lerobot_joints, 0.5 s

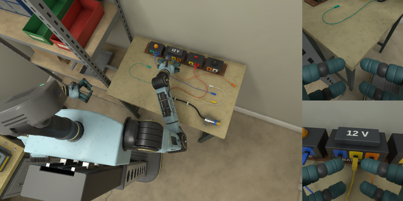R joints -4 21 -13 119 -10 -58 124, 543 -257 69, 84 -13 -53, -15 -99 1, 19, tips 19 -18 109, 19 18 109, -19 17 109, -19 -17 109. L joints -34 16 19 141 73 -81 31, 319 165 92, 34 -74 -57, -91 -42 0, 17, tips 19 17 109, 19 -17 109, -19 -17 109, -19 17 109. Torso joints 687. Base. Camera 17 -329 983, 29 16 -94, 13 -98 -13
{"right_j1.pos": -4.4, "right_j2.pos": 21.3, "right_j3.pos": -12.7, "right_j4.pos": 119.0, "right_j5.pos": -9.9, "right_j6.pos": -58.4, "right_j7.pos": 124.5, "right_grip.pos": 17, "right_thumb_x.pos": 18.6, "right_thumb_y.pos": -17.8, "right_thumb_z.pos": 109.1, "right_index_x.pos": 18.6, "right_index_y.pos": 17.6, "right_index_z.pos": 109.1, "right_middle_x.pos": -18.6, "right_middle_y.pos": 17.3, "right_middle_z.pos": 109.5, "right_ring_x.pos": -18.6, "right_ring_y.pos": -16.8, "right_ring_z.pos": 109.0, "left_j1.pos": -34.2, "left_j2.pos": 16.4, "left_j3.pos": 19.1, "left_j4.pos": 140.6, "left_j5.pos": 73.4, "left_j6.pos": -81.1, "left_j7.pos": 30.6, "left_grip.pos": 15, "left_thumb_x.pos": 18.6, "left_thumb_y.pos": 16.7, "left_thumb_z.pos": 108.7, "left_index_x.pos": 18.6, "left_index_y.pos": -16.6, "left_index_z.pos": 108.8, "left_middle_x.pos": -18.6, "left_middle_y.pos": -16.6, "left_middle_z.pos": 108.8, "left_ring_x.pos": -18.6, "left_ring_y.pos": 16.6, "left_ring_z.pos": 108.8, "t1.pos": 686.6, "forward.pos": 0.0, "left.pos": 0.0, "turn_left.pos": 0.0}

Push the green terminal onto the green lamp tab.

{"right_j1.pos": -27.3, "right_j2.pos": 51.7, "right_j3.pos": -1.1, "right_j4.pos": 135.5, "right_j5.pos": 34.8, "right_j6.pos": -40.1, "right_j7.pos": 101.2, "right_grip.pos": 16, "right_thumb_x.pos": 18.6, "right_thumb_y.pos": -17.3, "right_thumb_z.pos": 109.1, "right_index_x.pos": 18.6, "right_index_y.pos": 17.0, "right_index_z.pos": 109.1, "right_middle_x.pos": -18.6, "right_middle_y.pos": 16.8, "right_middle_z.pos": 109.4, "right_ring_x.pos": -18.6, "right_ring_y.pos": -16.9, "right_ring_z.pos": 108.9, "left_j1.pos": -34.2, "left_j2.pos": 16.4, "left_j3.pos": 19.1, "left_j4.pos": 140.6, "left_j5.pos": 73.4, "left_j6.pos": -81.1, "left_j7.pos": 30.7, "left_grip.pos": 16, "left_thumb_x.pos": 18.6, "left_thumb_y.pos": 16.8, "left_thumb_z.pos": 108.8, "left_index_x.pos": 18.6, "left_index_y.pos": -16.8, "left_index_z.pos": 108.9, "left_middle_x.pos": -18.6, "left_middle_y.pos": -16.8, "left_middle_z.pos": 108.9, "left_ring_x.pos": -18.6, "left_ring_y.pos": 16.8, "left_ring_z.pos": 108.9, "t1.pos": 686.8, "forward.pos": 0.0, "left.pos": 0.0, "turn_left.pos": 0.0}
